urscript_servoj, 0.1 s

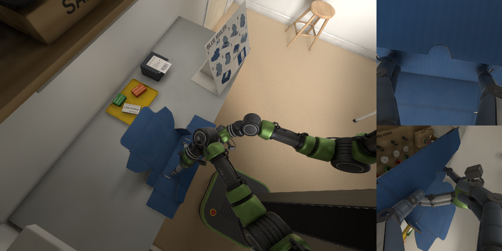R joints -3 -21 104 25 -47 -87, 442 -56 872, 48 83 -28, -32 46 82, 54, tips 0 -33 145, 12 38 146, -12 38 146. L joints -36 14 74 -40 -102 -46, 517 18 818, 30 0 -95, -8 100 -2, 126, tips 0 74 146, 12 -74 146, -12 -74 147. Torso joints 696. Base. Camera 470 178 1617, 10 -38 -92, -89 -45 9
servoj([-0.0461, -0.3662, 1.8075, 0.4391, -0.8284, -1.5142]) # right
rq_move(145) # right
set_thumb([0.000, -0.033, 0.145]) # right
set_index([0.012, 0.038, 0.146]) # right
set_middle([-0.012, 0.038, 0.146]) # right
servoj([-0.6259, 0.2425, 1.2880, -0.6901, -1.7754, -0.8099]) # left
rq_move(0) # left
set_thumb([0.000, 0.074, 0.146]) # left
set_index([0.012, -0.074, 0.146]) # left
set_middle([-0.012, -0.074, 0.147]) # left
set_torso([0.696])
set_base([0.000, 0.000, 0.0000])

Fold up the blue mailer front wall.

servoj([-0.0278, -0.3750, 1.8132, 0.4811, -0.8360, -1.5416]) # right
rq_move(99) # right
set_thumb([0.000, -0.056, 0.145]) # right
servoj([-0.6323, 0.2484, 1.2473, -0.6954, -1.7586, -0.7993]) # left
rq_move(19) # left
set_thumb([0.000, 0.063, 0.150]) # left
set_index([0.012, -0.060, 0.151]) # left
set_torso([0.695])
set_base([0.000, 0.000, 0.0001])
